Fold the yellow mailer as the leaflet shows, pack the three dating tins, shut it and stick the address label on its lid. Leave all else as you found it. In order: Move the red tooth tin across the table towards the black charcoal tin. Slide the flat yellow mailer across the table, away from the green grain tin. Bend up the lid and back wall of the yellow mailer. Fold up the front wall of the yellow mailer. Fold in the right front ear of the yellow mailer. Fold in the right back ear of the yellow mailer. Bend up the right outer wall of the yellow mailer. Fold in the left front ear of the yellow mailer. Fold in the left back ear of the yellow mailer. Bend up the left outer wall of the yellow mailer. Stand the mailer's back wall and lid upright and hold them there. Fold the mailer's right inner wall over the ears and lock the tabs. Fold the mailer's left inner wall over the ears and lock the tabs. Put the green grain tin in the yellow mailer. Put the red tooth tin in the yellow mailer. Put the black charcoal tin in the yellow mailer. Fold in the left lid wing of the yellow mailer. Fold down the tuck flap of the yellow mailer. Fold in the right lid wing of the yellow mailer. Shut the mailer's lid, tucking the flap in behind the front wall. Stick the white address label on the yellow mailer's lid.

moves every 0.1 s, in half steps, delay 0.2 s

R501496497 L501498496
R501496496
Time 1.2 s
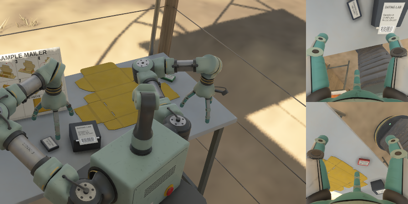C538 R588784603500600500434500425142t500418647i571541647m429541647e520739599 L438768541500600500566500576142t500582647i571459647m429459647e405715478

R500496494497502499500
R500496487496504499500
R501496478491508499500
R500496470484512497500
R500494460480518497500
R499492451475522494500e493524498
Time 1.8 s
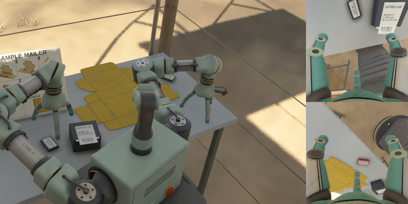C538 R588784602500600498433499426142t500418647i571541647m429541647e520740599 L438768541500600500566500576142t500582647i571459647m429459647e405715478

R498490443469526492500e495530498
R498486435464530490500e495536498
R497478429461536487500e492532496
R496472420458540483500e497534497
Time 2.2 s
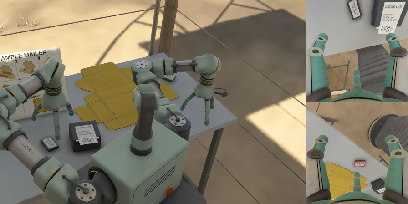C538 R588784596502599486426492434142t500418647i571541647m429541647e519742599 L438768540500600500566500576142t500582647i571459647m429459647e405716478

R493464417454544479500e492536495
R491458412449548476500e492542495 L501498497
R487448411445552471500e496542495
R482438411443556466500
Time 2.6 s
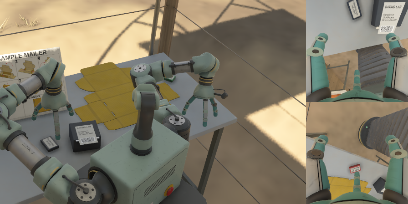C538 R587780584505593464413486452142t500418647i571541647m429541647e519747599 L438768541500600500565500576142t500582647i571459647m429459647e405715478

R477430413440558458500
R469420415440560452500
R461410423437560444500e491550488
R453402430435562439500e498556488
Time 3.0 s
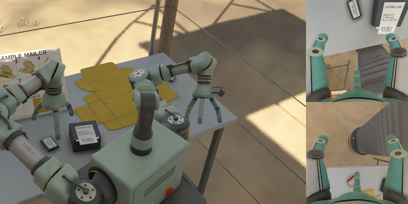C538 R585772570505578437402492483142t500418647i571541647m429541647e519753598 L438768541500600500566500576142t500582647i571459647m429459647e405715478

R446396441433562433500
R440388452432562425500
R433380463431564415500
R423370477430566402500e539560496
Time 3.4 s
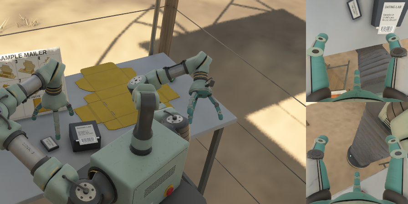C538 R578757558501551414403522513142t500418647i571541647m429541647e519761597 L438768541500600500565500576142t500582647i571459647m429459647e405715478

R414360493431568387500e577566502
R409362508438568376500e618564508
R408376517450564375500e652548513
R410402522464554383500e668528511
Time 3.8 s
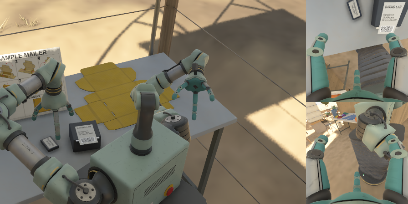C538 R567737554486521403434571524142t500418647i571541647m429541647e524770596 L438768541500600500566500576142t500582647i571459647m429459647e405715478

R413428523474546393500e675508506
R412452526478540399500e670492500
R410474528480538405500e666478493 L499498496
R411496535482536409500e655462488
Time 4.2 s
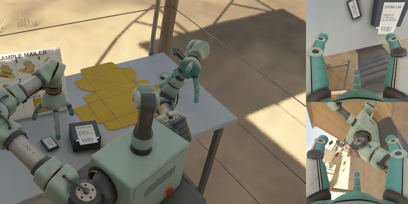C538 R553720557467513407497599515142t500418647i571541647m429541647e548776598 L438768541500600500566500576142t500582647i571459647m429459647e405715478

R413518540482536411500e645452483
R420538542485534412500e635440480
R429554545486534414500e621436477
R440566545487534417500e608428475
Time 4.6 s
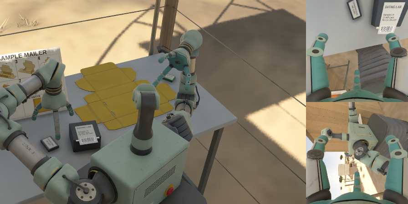C538 R539718563459523412547588501142t500418647i571541647m429541647e572771597 L438768541500600500566500576142t500582647i571459647m429459647e405715478

R453576547489534423500e597426473
R467582544490532427500e584422474
R482586543492530431500e571424474
R493584539493528434500e559424476
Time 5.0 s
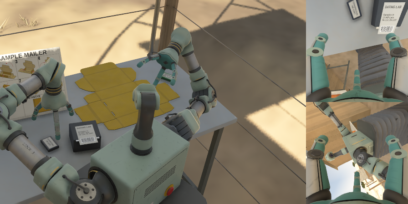C538 R528728571457535417579559484142t500418647i571541647m429541647e590761593 L438768541500600500566500576142t500582647i571459647m429459647e405715478

R504580535493526441500e549426478
R513574529495524446500e539430479
R520568525497520452500e532438482
R523558522498518458500e522446485
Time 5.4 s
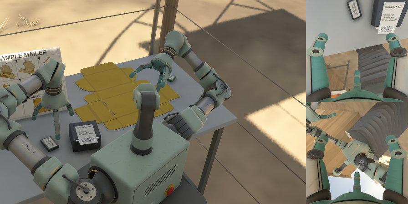C538 R526742578459546421591526468142t500418647i571541647m429541647e600749589 L438768541500600500566500576142t500582647i571459647m429459647e405715478

R523550517500514464500
R524540513500512470500
R522530507500508477500
R516520503501506485500
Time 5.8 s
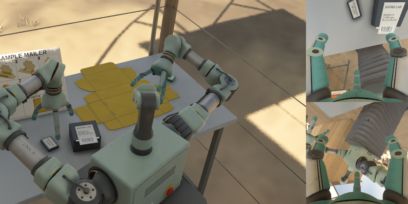C538 R529752582463554424591504459142t500418647i571541647m429541647e604740587 L438768541500600500566500576142t500582647i571459647m429459647e405715478

R512512498499504492500
R507504495
hold
hold
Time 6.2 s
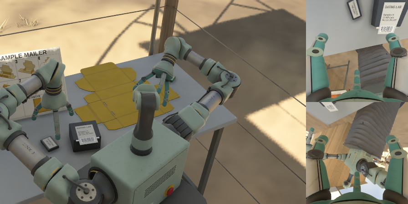C538 R531756584466557425589494455142t500418647i571541647m429541647e606735585 L438768541500600500565500576142t500582647i571459647m429459647e405715478

hold
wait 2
R504496492
R505496490
R505496490
